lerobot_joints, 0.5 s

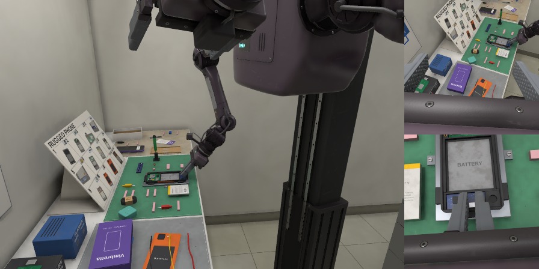R joints -5 68 -96 91 56 -26 -98, 188 -419 28, 62 -17 -76, -23 -97 2, 8. L joints -24 71 49 135 -62 43 -120, 353 173 556, 15 -88 -45, -99 -11 -13, 110. Torso joints 934. Base. Camera 452 545 562, -32 -89 -34, -94 34 0
{"right_j1.pos": -4.7, "right_j2.pos": 68.0, "right_j3.pos": -96.2, "right_j4.pos": 91.0, "right_j5.pos": 55.6, "right_j6.pos": -25.5, "right_j7.pos": -97.9, "right_grip.pos": 8, "left_j1.pos": -23.7, "left_j2.pos": 71.5, "left_j3.pos": 49.1, "left_j4.pos": 135.2, "left_j5.pos": -62.5, "left_j6.pos": 43.4, "left_j7.pos": -119.7, "left_grip.pos": 100, "t1.pos": 934.3, "forward.pos": 0.0, "left.pos": 0.0, "turn_left.pos": 0.0}

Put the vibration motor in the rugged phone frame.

{"right_j1.pos": -5.0, "right_j2.pos": 70.4, "right_j3.pos": -96.3, "right_j4.pos": 94.6, "right_j5.pos": 56.4, "right_j6.pos": -25.9, "right_j7.pos": -99.2, "right_grip.pos": 11, "left_j1.pos": -23.7, "left_j2.pos": 71.5, "left_j3.pos": 49.1, "left_j4.pos": 135.2, "left_j5.pos": -62.5, "left_j6.pos": 43.4, "left_j7.pos": -119.7, "left_grip.pos": 100, "t1.pos": 934.3, "forward.pos": 0.0, "left.pos": 0.0, "turn_left.pos": 0.0}
